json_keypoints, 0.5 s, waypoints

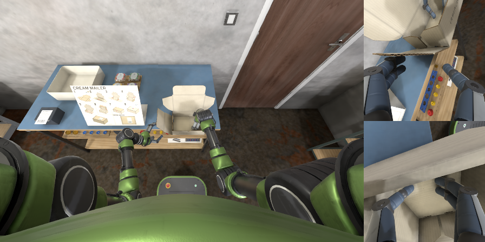R 539 -94 821, 0 21 -98, -98 20 4, 42, tips 0 -30 145, 12 29 147, -12 30 147. L 463 157 864, 67 -60 -44, -69 -28 -66, 76, tips 0 47 146, 12 -46 147, -12 -46 147. Base. Head 0 62. Camera 92 1 1696, 47 0 -88, 0 -100 0
{"right": {"points": [538.5, -119.2, 938.8, 569.2, -100.6, 820.2, 508.5, -88.1, 822.6], "thumb": [0.0, -30.0, 145.4], "index": [11.5, 28.8, 146.5], "middle": [-11.5, 29.6, 146.6]}, "left": {"points": [383.0, 229.3, 916.6, 430.0, 143.6, 832.1, 496.2, 170.7, 895.5], "thumb": [0.0, 47.0, 145.5], "index": [11.5, -45.6, 146.7], "middle": [-11.5, -46.0, 146.8]}, "base": [0.0, 0.0, 0.000], "head": [0.001, 1.081]}

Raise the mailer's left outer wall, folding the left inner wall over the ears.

{"right": {"points": [539.9, -119.6, 926.7, 576.4, -102.2, 806.7, 497.4, -86.1, 812.3], "thumb": [0.0, -46.5, 147.4], "index": [11.5, 33.3, 147.5], "middle": [-11.5, 29.7, 146.6]}, "left": {"points": [394.0, 130.1, 999.3, 420.7, 81.6, 882.4, 500.9, 99.8, 933.1], "thumb": [0.0, 47.2, 145.5], "index": [11.5, -47.1, 146.7], "middle": [-11.5, -46.6, 146.9]}, "base": [0.1, 0.0, 0.000]}
